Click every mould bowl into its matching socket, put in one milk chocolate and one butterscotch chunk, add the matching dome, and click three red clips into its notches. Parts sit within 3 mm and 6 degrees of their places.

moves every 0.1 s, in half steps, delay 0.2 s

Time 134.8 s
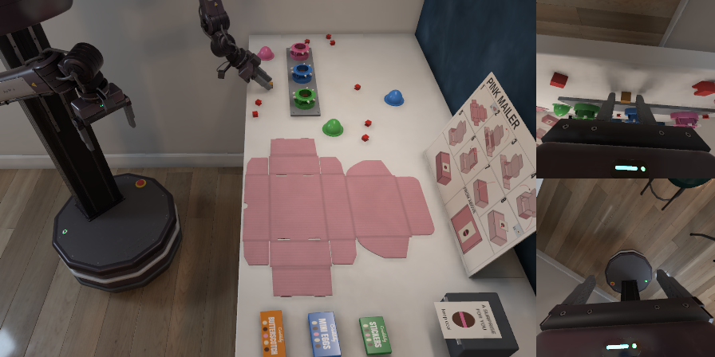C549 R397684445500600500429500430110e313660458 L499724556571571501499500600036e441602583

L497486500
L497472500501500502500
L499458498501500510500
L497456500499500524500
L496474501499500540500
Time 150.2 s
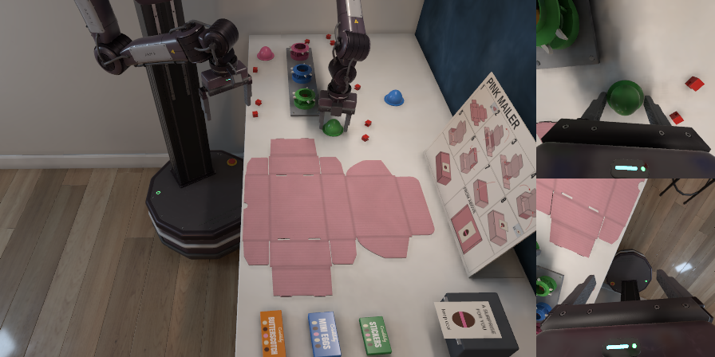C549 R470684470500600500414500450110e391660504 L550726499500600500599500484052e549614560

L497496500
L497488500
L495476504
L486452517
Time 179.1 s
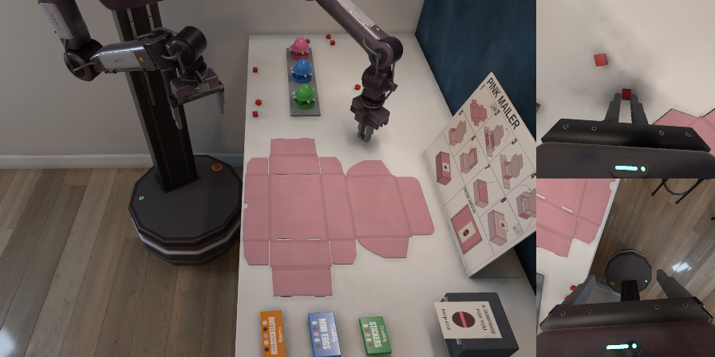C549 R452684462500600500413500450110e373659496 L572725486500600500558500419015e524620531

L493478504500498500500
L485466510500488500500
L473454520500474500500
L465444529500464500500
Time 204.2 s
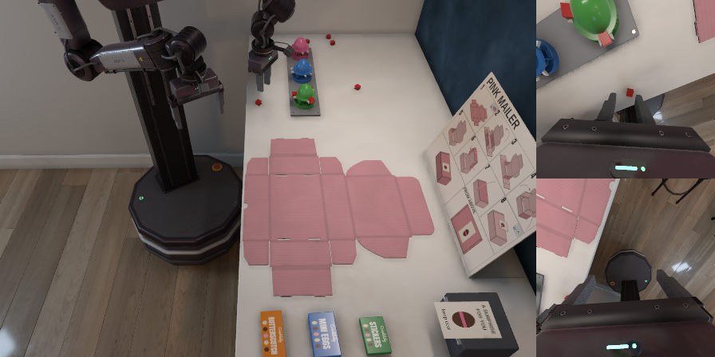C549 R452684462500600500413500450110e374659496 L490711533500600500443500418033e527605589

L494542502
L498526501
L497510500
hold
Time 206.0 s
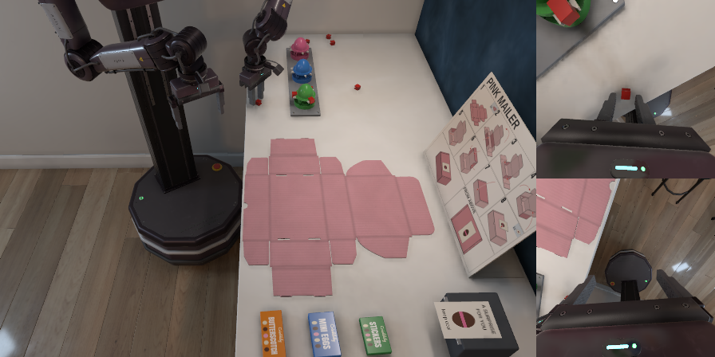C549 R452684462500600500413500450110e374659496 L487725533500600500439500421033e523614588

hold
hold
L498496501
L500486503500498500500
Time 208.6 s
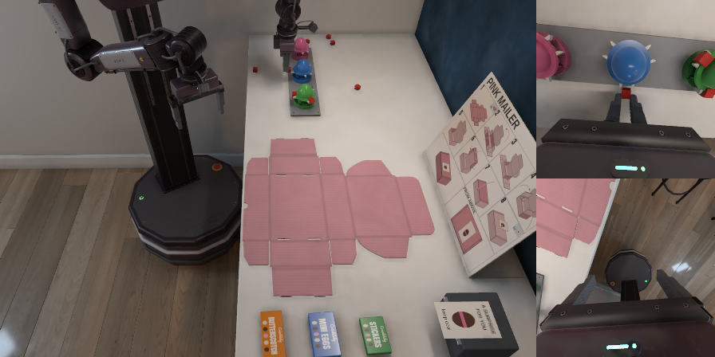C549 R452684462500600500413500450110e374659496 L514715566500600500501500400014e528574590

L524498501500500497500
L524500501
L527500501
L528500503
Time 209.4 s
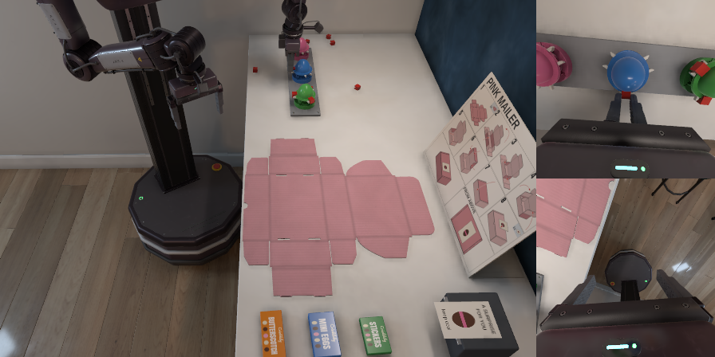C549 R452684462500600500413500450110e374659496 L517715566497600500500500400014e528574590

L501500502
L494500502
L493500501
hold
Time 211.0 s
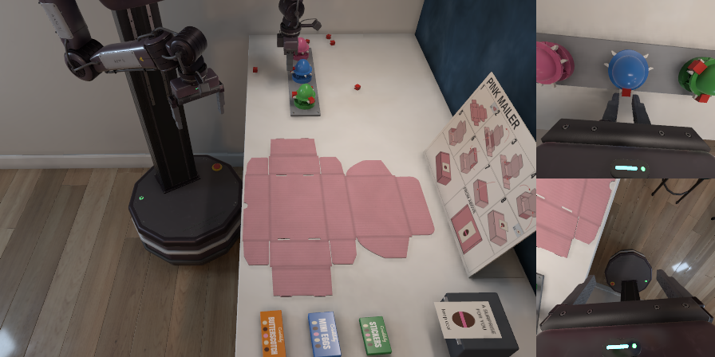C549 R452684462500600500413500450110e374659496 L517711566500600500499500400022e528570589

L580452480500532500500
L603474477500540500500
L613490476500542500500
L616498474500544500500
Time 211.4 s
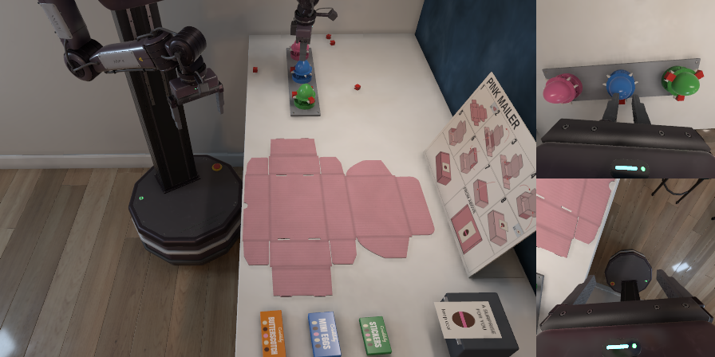C549 R452684462500600500413500450110e374659496 L533701562501600500477500403026e526560587

L615498472500546500500
L613502473500546500500
L613510473502544499500
L600528476500538497500
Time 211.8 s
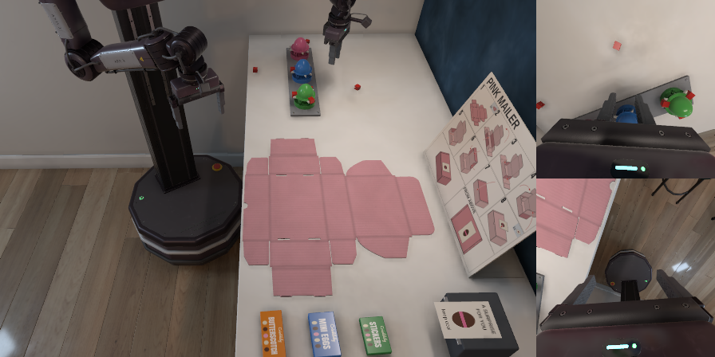C549 R452684462500600500413500450110e374659496 L560701556500600500446500416033e529569587

L578550487500528497500e487670522
L546564496500518500500
L514566491500512500500
L500554497
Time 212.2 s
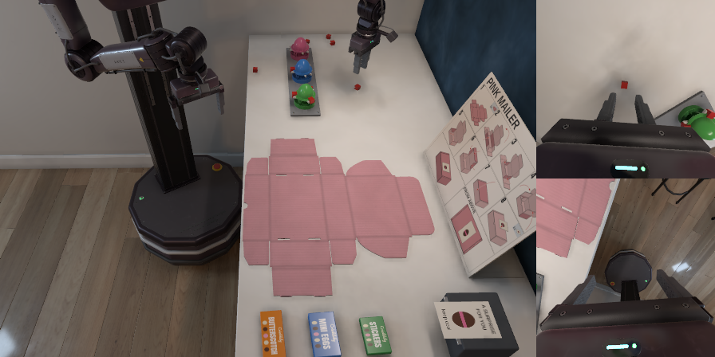C549 R452684462500600500413500450110e374660496 L578711552499600499429499430033e528601590

L499532498
L499512498
hold
hold
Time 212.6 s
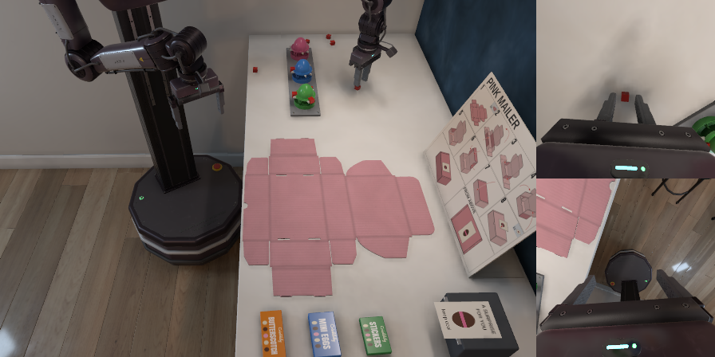C549 R452684462500600500413500450110e374660496 L578720551500600500427500432033e526609587

hold
L498498501
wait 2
L497500503
L497504503500498500500
L498512501
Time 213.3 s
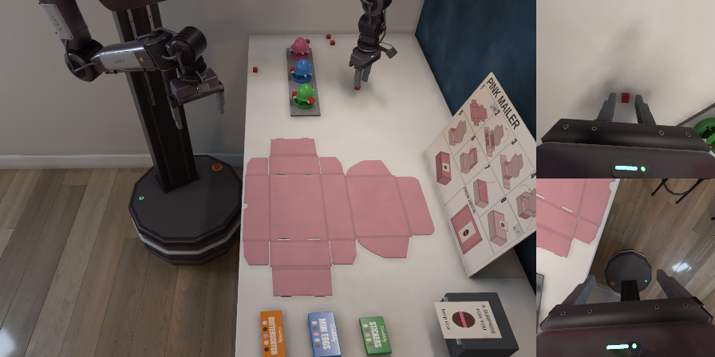C549 R452684462500600500413500450110e374660496 L578720551500600500427500431033e526610587

L497518500
L496516501
L498508501
L497502503
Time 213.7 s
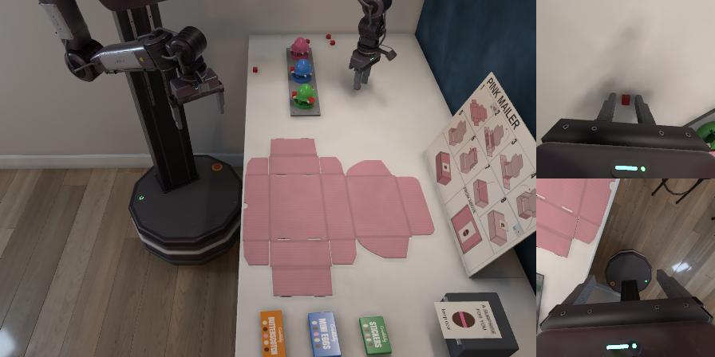C549 R452684462500600500413500450110e374660496 L578724551500600500428500431033e526613585

L497500503500500500466
hold
hold
hold
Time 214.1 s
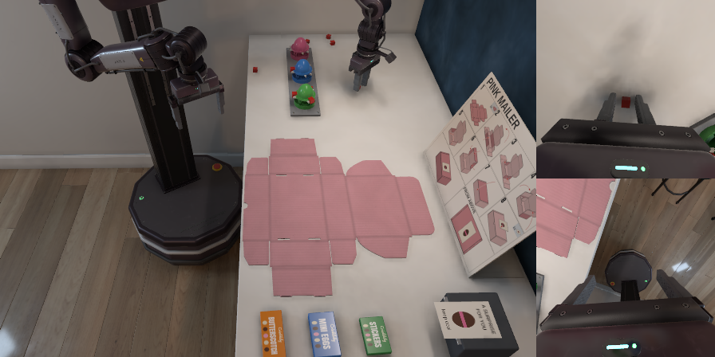C549 R452684462500600500413500450110e374660496 L579725552500600500428500431033e526614584

hold
hold
L496496501
L494488499
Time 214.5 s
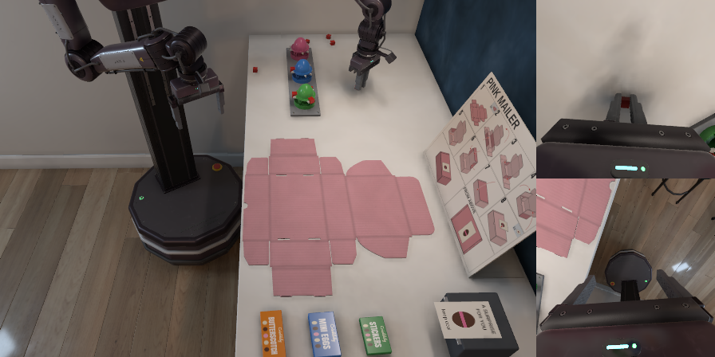C549 R452684462500600500413500450110e374660496 L578725552500600500428500431014e526614584

L491476502
L475452505500502500500
L453430503499506498500
L423432502499512498500
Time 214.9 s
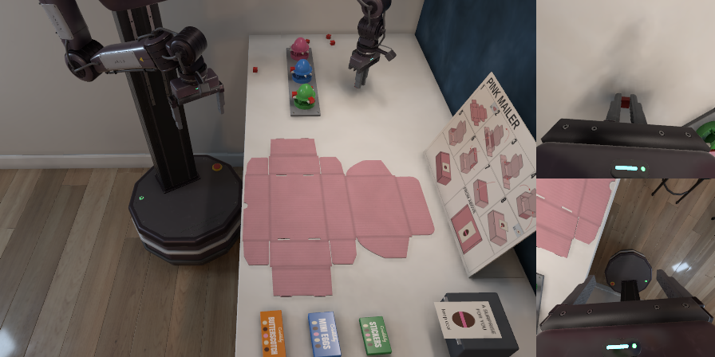C549 R452684462500600500413500450110e374660496 L577720552500600500427500431014e526608588

L396450501500518500500e518356490
L379474502500518503500e510390478
L380490503500518503500e505432478
L392498504500516503500e501460486
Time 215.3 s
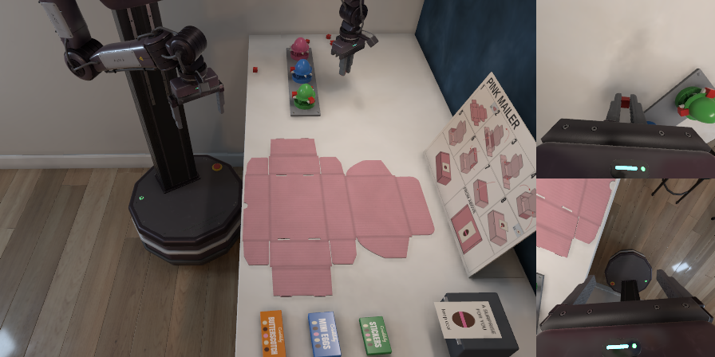C549 R452684462500600500413500450110e374659496 L557709552501600500420501440014e530578588

L410502505500514500500
L440516503500510500500
L466526503
L486526499
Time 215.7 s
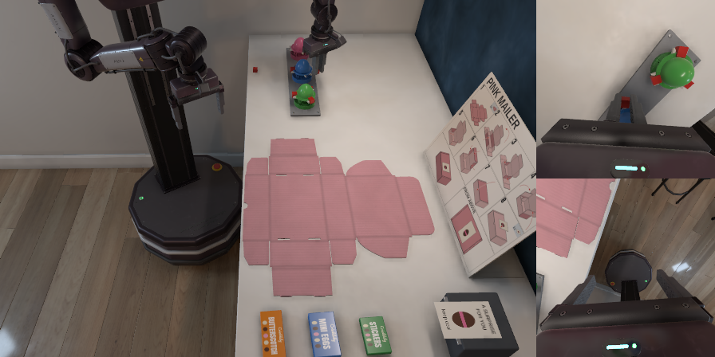C549 R452684462500600500413500450110e374659496 L537710553500600500414500449014e530574587

L496520501
hold
hold
L497498500
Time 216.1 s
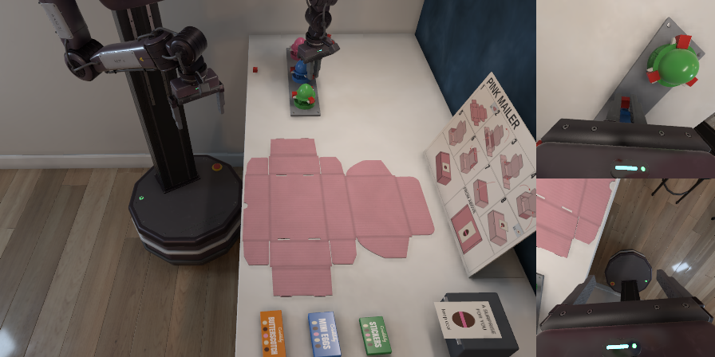C549 R452684462500600500413500450110e374659496 L536715553500600500414500449014e530579588

hold
hold
hold
hold
L495498504
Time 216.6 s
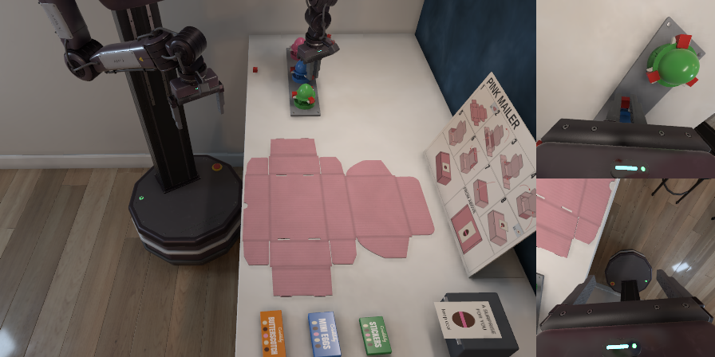C549 R452684462500600500413500450110e374659496 L536715553500600500414500449014e530579588

L492496509
L488496517
L485498523
L482500525
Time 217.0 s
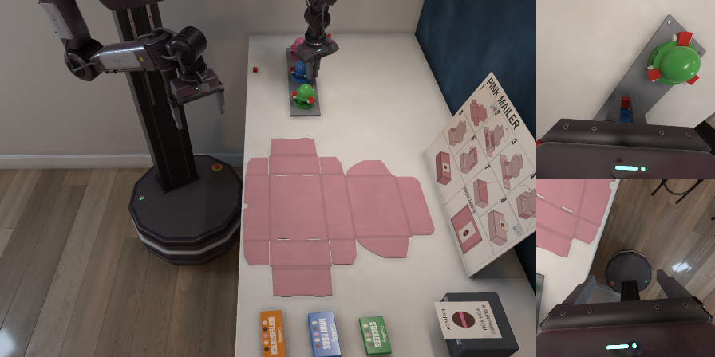C549 R452684462500600500413500450110e374659496 L535715555500600500414500449014e530578588

L482498528500502500500
L484498524
L482498525
L482498525
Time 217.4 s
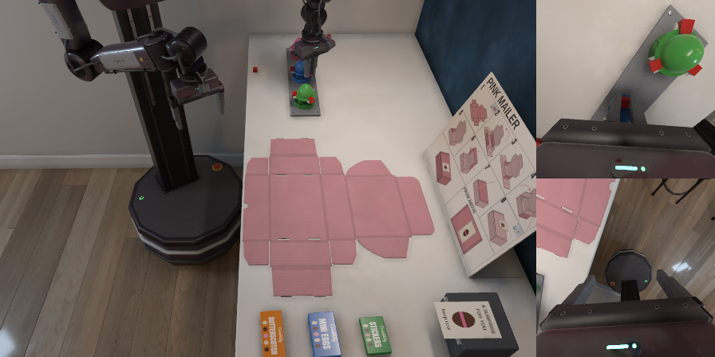C549 R452684461500600500413500450110e374659496 L534715557501600498414500450014e530575586

hold
L487498516
L494498508
L497498503
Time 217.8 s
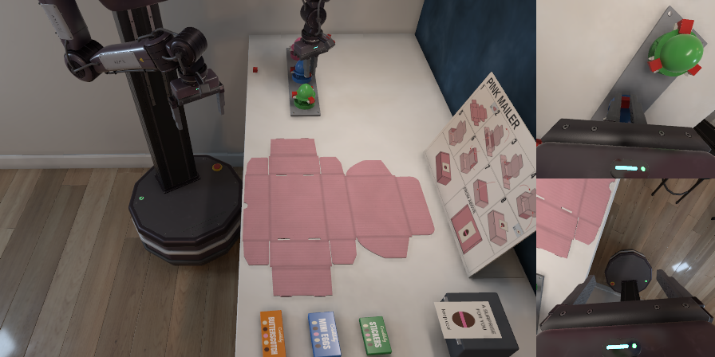C549 R452684462500600500413500450110e373659496 L534715557501600498414500449014e530575586

L500498497
L500498497
hold
hold
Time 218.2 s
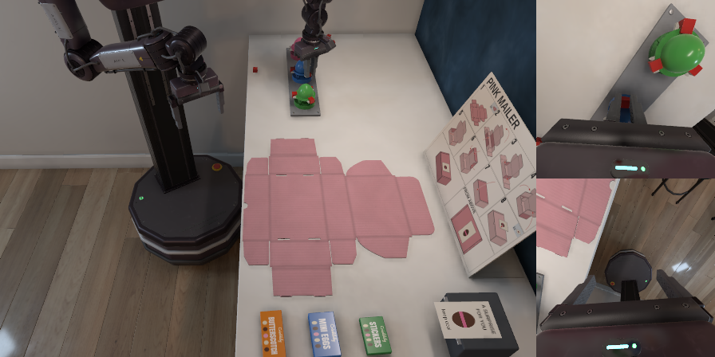C549 R452684462500600500413500450110e374659496 L534715557500600500414500449014e530576588

hold
L499498498500500500510
L500498497500500500508
hold
hold
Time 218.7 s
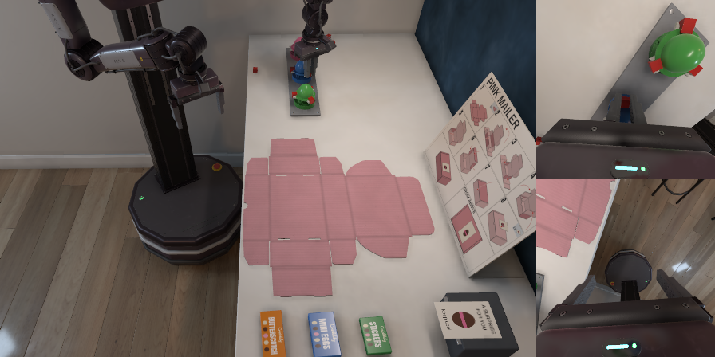C549 R452684462500600500413500450110e374659496 L534715557500600500414500449014e530577588

hold
L497498503
L497496503
L497488503
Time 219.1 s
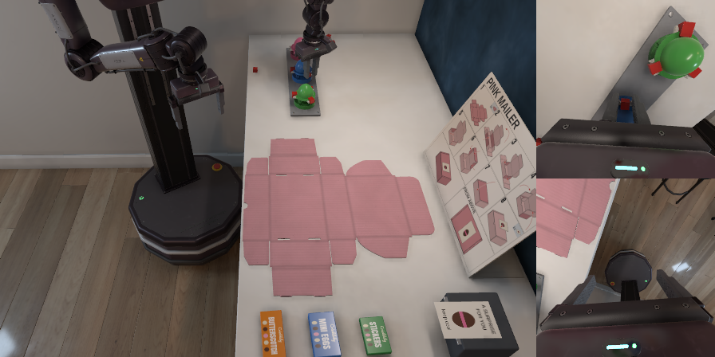C549 R452684462500600500413500450110e374659496 L534715556500600500414500450022e530577587

L494476502500498500500
L482454507500492500500
L466438515499484498511
L439444527499470498500
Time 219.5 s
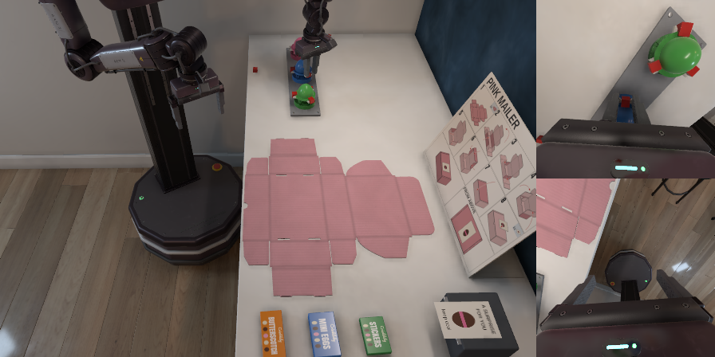C549 R452684462500600500413500450110e374659496 L534711556500600500414500448022e530570585

L417460538500456500500
L402480548500448500500
L397494552500444500500
L395500552498442501500
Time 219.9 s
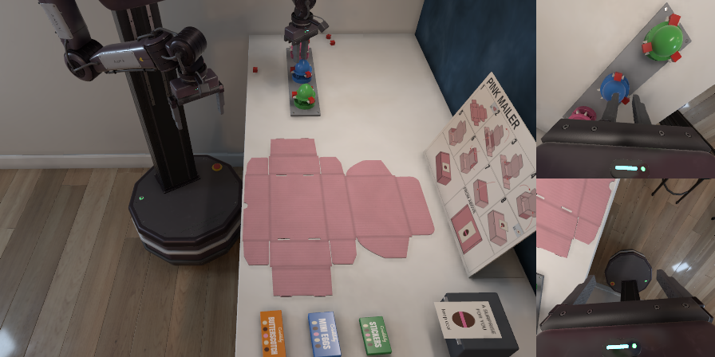C549 R452684462500600500413500450110e374659496 L519701563500600500431500428033e527558582

L395502549498442501500
L399510548500446500500
L405524545500450500500
L427544535500462500500
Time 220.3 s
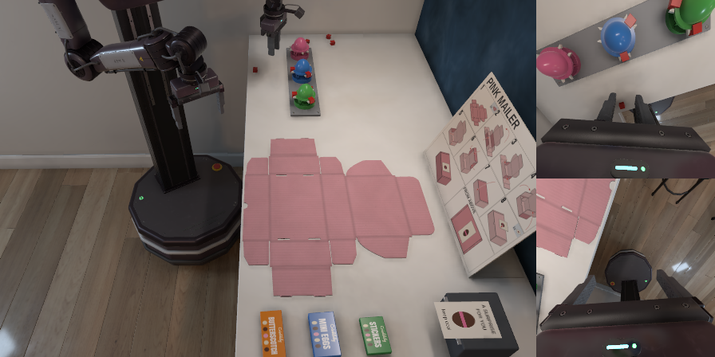C549 R452684462500600500413500450110e374659496 L497701574500600499468499405033e528564585

L452560524500476500500
L475564511500488500500
L490558503
L497540500
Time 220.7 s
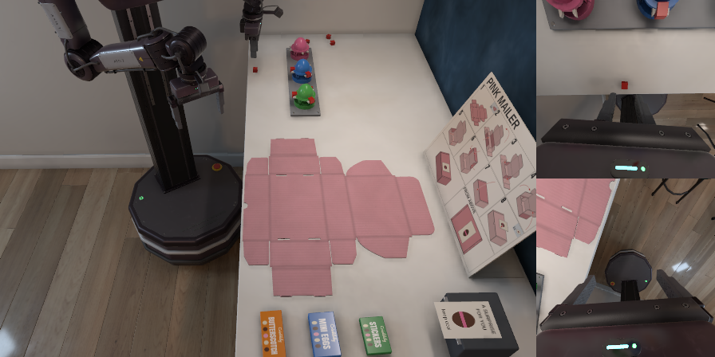C549 R452684462500600500413500450110e374659496 L483712581500600499493499400033e528582592

L499520498
L499506498
hold
L498500501
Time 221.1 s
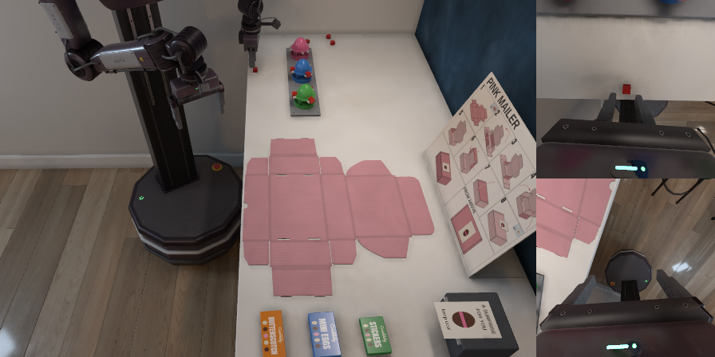C549 R452684462500600500413500450110e374659496 L483720581500600500494500400033e527588594

hold
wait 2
L497502500500498500500
L498506501500496500500
L498514501
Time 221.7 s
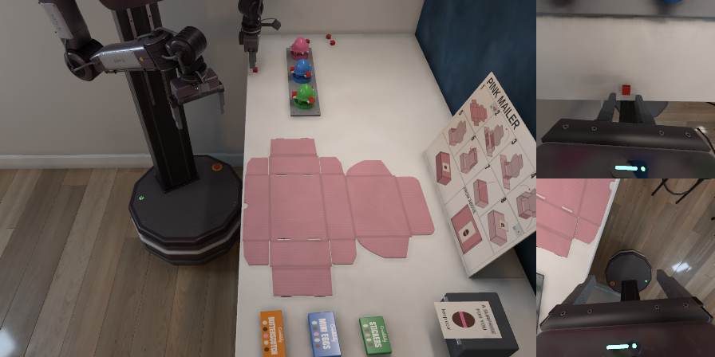C549 R452684462500600500413500450110e374659496 L483720581500600500494500400033e527588594

L498520501
L497516500
L497508500
L498504501
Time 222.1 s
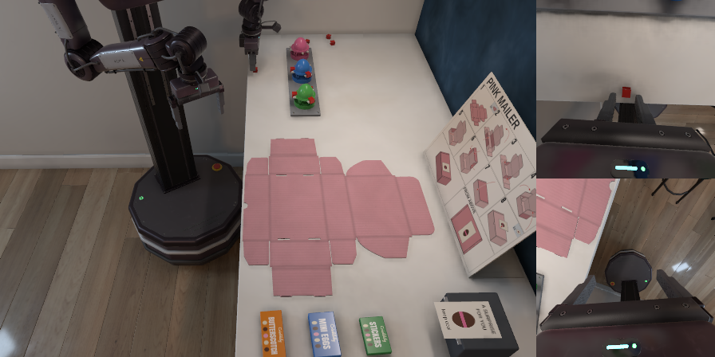C549 R452684462500600500413500450110e374659496 L483724581500600500496500400033e526591595

L498502501502500499466
hold
hold
L496498501
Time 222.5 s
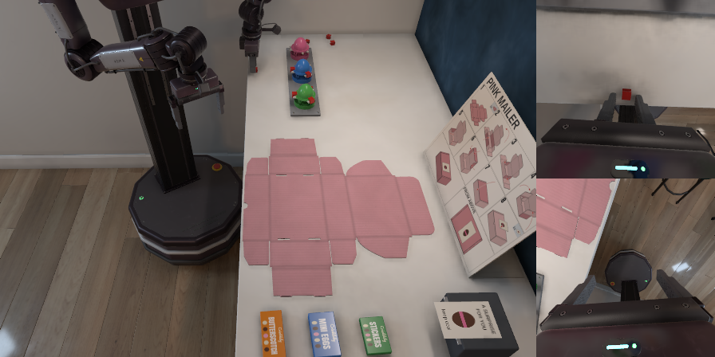C549 R452684462500600500413500450110e374659496 L483725581500600500496500400033e526592595

hold
hold
L498498501
L498488501
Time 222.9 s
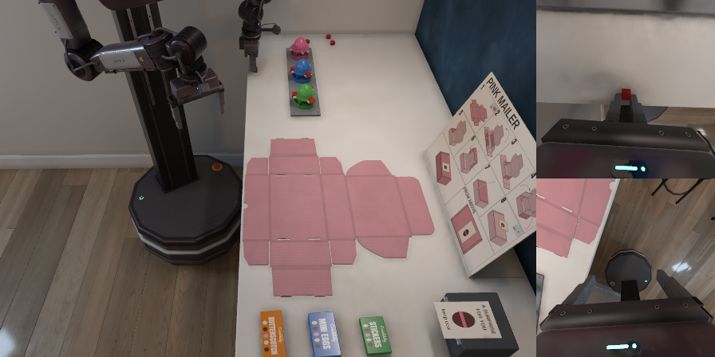C549 R452684462500600500413500450110e374659496 L483725581500600500496500400015e526592595

L501476504
L514454514500498500500
L532438526
L556446545500498500500
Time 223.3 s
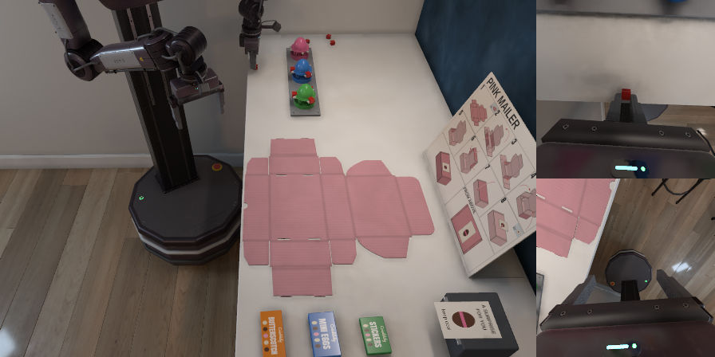C549 R452684462500600500413500450110e374659496 L485719582500600500496500400015e527586593

L576466559499496498500
L586484569500496500500
L585496567500496500500
L566506554500496500500
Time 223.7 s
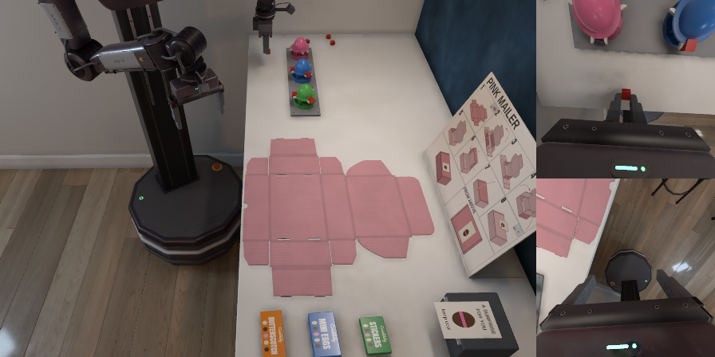C549 R452684462500600500413500450110e374659496 L500711594500600500499500400015e529571588

L545512538
L521516519
L505516506
L497510500
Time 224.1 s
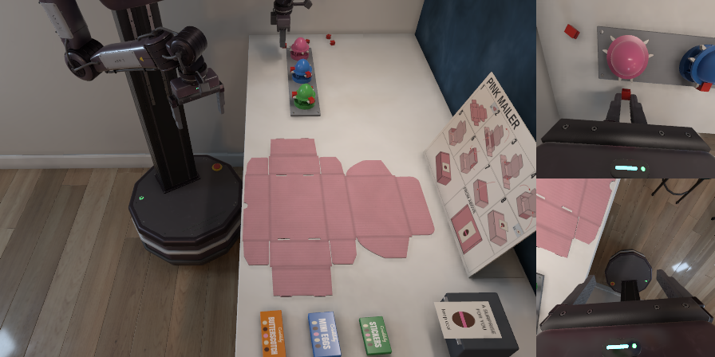C549 R452684462500600500413500450110e374659496 L512714603500600500500500400015e529572588

hold
hold
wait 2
L501500502500498500500
L504500502
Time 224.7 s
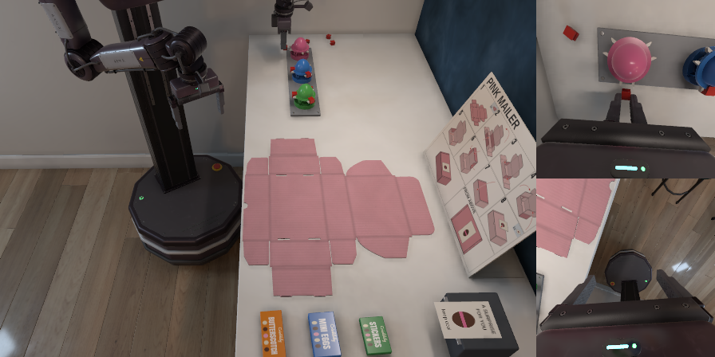C549 R452684462500600500413500450110e374659496 L512715603500600500500500400015e529573589

L511498501
L518498500
L521498500
L524498501
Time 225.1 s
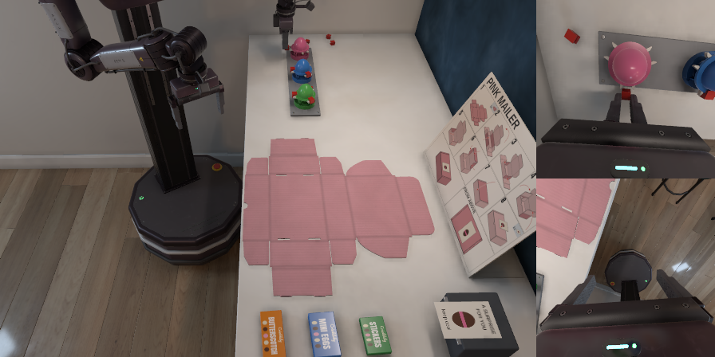C549 R452684462500600500413500450110e374659496 L514715603500600500501500400015e529573588

L523498502
L523500502
L525500502
L528500503
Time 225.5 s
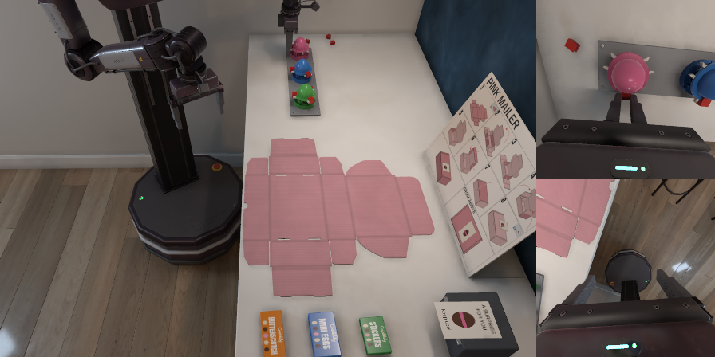C549 R452684462500600500413500450110e374659496 L517715603497600500501500400015e529572588

hold
L525500502
L518500503
L507500502
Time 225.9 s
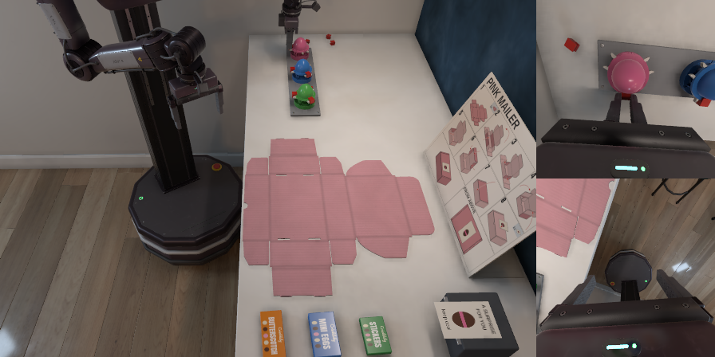C549 R452684462500600500413500450110e374659496 L517715603497600500501500400015e529572588

L500500503
L494500502
L493500501
hold
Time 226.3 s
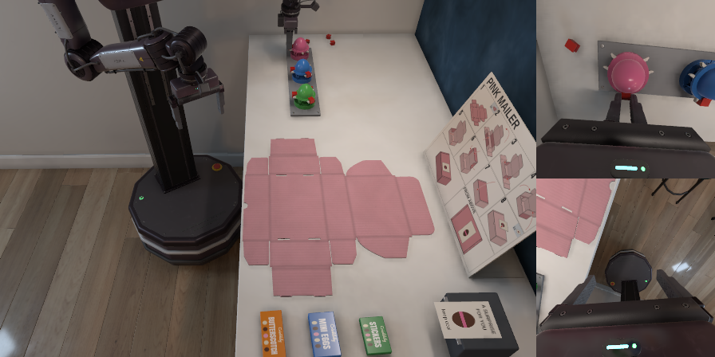C549 R453684462500600500413500450110e374659496 L517715603499600500501500400015e529572588

hold
L494500502500500500510
L494500502500500500508
hold
